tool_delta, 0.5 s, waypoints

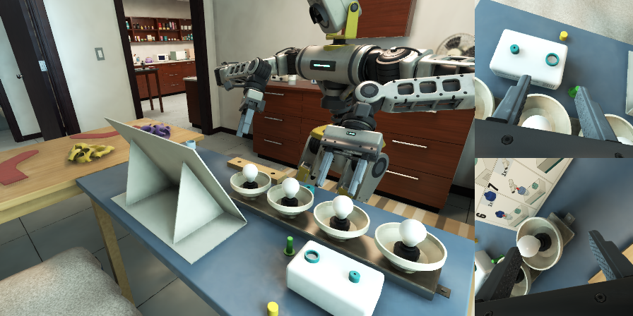R 6 256 792, -30 84 -45, -18 42 89, 79. L 192 272 469, -43 72 -54, -78 0 62, 53. Base. Camera 450, -1 40 92, 100 4 0

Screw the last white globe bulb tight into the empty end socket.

R497532501514517455500 L500500500500500500500 B500500500
